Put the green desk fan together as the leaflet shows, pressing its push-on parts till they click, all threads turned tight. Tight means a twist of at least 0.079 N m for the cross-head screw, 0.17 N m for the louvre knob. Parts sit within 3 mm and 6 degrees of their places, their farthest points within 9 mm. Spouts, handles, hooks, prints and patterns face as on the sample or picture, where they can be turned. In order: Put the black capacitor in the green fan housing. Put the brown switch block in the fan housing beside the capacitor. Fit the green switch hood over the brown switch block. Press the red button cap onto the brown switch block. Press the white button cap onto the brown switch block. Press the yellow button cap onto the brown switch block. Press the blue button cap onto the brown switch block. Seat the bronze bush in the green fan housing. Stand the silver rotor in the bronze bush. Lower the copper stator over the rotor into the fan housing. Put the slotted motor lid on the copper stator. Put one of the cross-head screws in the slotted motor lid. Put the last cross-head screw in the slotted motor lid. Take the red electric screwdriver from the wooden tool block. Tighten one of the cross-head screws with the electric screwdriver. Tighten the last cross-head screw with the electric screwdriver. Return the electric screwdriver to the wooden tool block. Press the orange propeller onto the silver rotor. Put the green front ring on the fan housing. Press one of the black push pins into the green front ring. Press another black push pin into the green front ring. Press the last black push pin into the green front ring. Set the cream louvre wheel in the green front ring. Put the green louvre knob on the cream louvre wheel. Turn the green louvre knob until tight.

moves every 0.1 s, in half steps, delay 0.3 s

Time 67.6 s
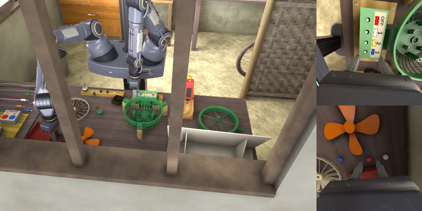C543 R380759469500600500469500405040e370667539 L473759549500600500489500401057e479623557

hold
hold
L502498502
hold
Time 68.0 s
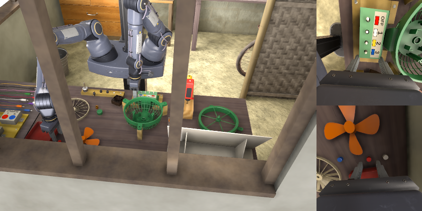C543 R380759469500600500469500405040e370667539 L473761549500600499489499401057e478624556

hold
hold
hold
hold
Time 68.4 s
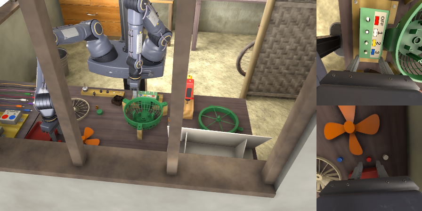C543 R380759469500600500469500405040e370667539 L473761549500600499489499401057e478624556

R500510502 L500500502502500500500
R501522504
R499536504
R498542502
R500538502
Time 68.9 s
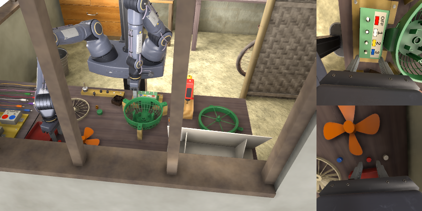C543 R380761469500600500469500405040e370667539 L473761549500600499489499401057e478624556

R502528502
R502514502
hold
hold
